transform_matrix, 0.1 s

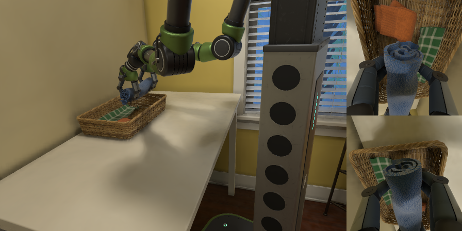R 643 -186 922, 17 5 -98, -95 -25 -18, 21, tips 0 -19 146, 12 20 147, -12 20 146. L 591 5 921, 17 4 -98, 95 26 17, 24, tips 0 21 146, 12 -21 147, -12 -20 147. Base. Camera -244 738 1220, 58 -74 -35, -80 -59 -7
right matrix: 0.251 -0.953 0.169 0.643 -0.968 -0.247 0.046 -0.186 -0.002 -0.175 -0.984 0.922; gripper: 0.021; thumb: 0.000 -0.019 0.146; index: 0.012 0.020 0.147; middle: -0.012 0.020 0.146
left matrix: -0.261 0.951 0.169 0.591 0.965 0.258 0.037 0.005 -0.008 0.173 -0.985 0.921; gripper: 0.024; thumb: 0.000 0.021 0.146; index: 0.012 -0.021 0.147; middle: -0.012 -0.020 0.147
base: 0.000 0.000 0.000

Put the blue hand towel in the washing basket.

right matrix: 0.260 -0.962 0.085 0.644 -0.966 -0.259 0.018 -0.178 0.004 -0.087 -0.996 0.872; gripper: 0.020; thumb: 0.000 -0.018 0.146; index: 0.012 0.019 0.147
left matrix: -0.270 0.959 0.083 0.593 0.963 0.269 0.018 0.011 -0.005 0.085 -0.996 0.874; gripper: 0.022; thumb: 0.000 0.019 0.146; index: 0.012 -0.020 0.147; middle: -0.012 -0.020 0.146
